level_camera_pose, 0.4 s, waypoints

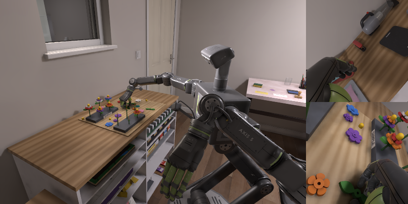R -212 632 1333, 0 100 0, -66 0 -75, 13, tips 17 27 107, 18 67 108, 7 43 74, -10 41 66, -22 39 59. L 76 400 381, 0 100 0, 70 0 71, 96, tips 15 12 123, 21 -106 124, 4 -106 125, -13 -107 122, -28 -104 102. Base. Camera 637, 0 40 92, 100 -1 0
R447658583500600500434500425013t500500500i500500500m500500500r500500500l500500500 L519600345500600500570500571096t500500500i500500500m500500500r500500500l500500500 B500500500

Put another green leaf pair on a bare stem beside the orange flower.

R447659583500600500434500425007t500504500i500495501
